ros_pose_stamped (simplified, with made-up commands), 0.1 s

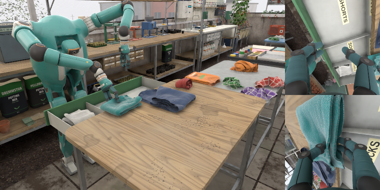R 619 -9 820, 63 7 -78, -78 0 -63, 21, tips 0 -20 146, 12 18 147, -12 19 147. L 408 261 942, 1 0 -100, 94 -33 0, 49, tips 0 34 146, 12 -33 147, -12 -32 147. Base. Camera 1474 -659 1317, -64 66 -39, 72 70 -1
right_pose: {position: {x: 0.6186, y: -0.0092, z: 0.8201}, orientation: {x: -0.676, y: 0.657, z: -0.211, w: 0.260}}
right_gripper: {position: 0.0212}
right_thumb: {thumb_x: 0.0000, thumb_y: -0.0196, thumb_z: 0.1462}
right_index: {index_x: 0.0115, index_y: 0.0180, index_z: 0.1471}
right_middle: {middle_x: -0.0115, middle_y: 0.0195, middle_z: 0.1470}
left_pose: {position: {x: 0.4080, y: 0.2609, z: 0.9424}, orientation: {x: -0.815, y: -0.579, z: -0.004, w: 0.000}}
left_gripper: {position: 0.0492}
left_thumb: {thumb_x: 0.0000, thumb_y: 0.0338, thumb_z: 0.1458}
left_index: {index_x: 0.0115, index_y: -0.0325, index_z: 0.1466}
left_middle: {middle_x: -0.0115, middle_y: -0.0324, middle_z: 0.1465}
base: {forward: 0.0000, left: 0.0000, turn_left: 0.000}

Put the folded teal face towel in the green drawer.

right_pose: {position: {x: 0.6199, y: -0.0092, z: 0.8213}, orientation: {x: -0.676, y: 0.657, z: -0.211, w: 0.260}}
right_gripper: {position: 0.0082}
right_thumb: {thumb_x: 0.0000, thumb_y: -0.0076, thumb_z: 0.1422}
right_index: {index_x: 0.0115, index_y: 0.0090, index_z: 0.1441}
right_middle: {middle_x: -0.0115, middle_y: 0.0115, middle_z: 0.1440}
left_pose: {position: {x: 0.4082, y: 0.2609, z: 0.9423}, orientation: {x: -0.815, y: -0.579, z: -0.004, w: 0.000}}
left_gripper: {position: 0.0497}
left_thumb: {thumb_x: 0.0000, thumb_y: 0.0334, thumb_z: 0.1459}
left_index: {index_x: 0.0115, index_y: -0.0327, index_z: 0.1466}
left_middle: {middle_x: -0.0115, middle_y: -0.0322, middle_z: 0.1466}
base: {forward: -0.0002, left: 0.0000, turn_left: 0.000}
